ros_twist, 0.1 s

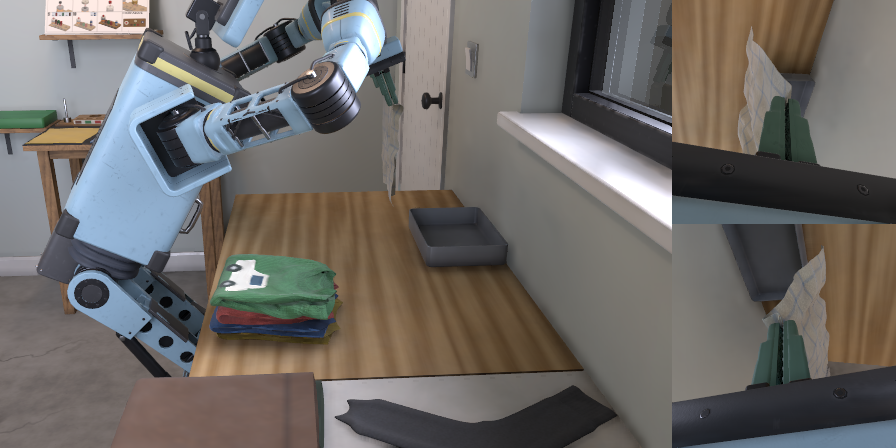R 512 -216 345, 38 3 -92, -91 20 -37, 2. L 559 18 345, 33 -18 -93, 91 -20 36, 2. Base. Camera 38 -1569 602, 23 90 -36, 97 -25 0

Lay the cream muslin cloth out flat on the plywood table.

right_twist: {linear: {x: -0.005, y: -0.003, z: -0.002}, angular: {x: 0.00, y: 0.00, z: 0.00}}
right_gripper: {position: 0.004}
left_twist: {linear: {x: 0.001, y: -0.006, z: -0.003}, angular: {x: 0.00, y: 0.00, z: 0.00}}
left_gripper: {position: 0.002}
cmd_vel: {linear: {x: 0.000, y: 0.000}, angular: {z: 0.00}}
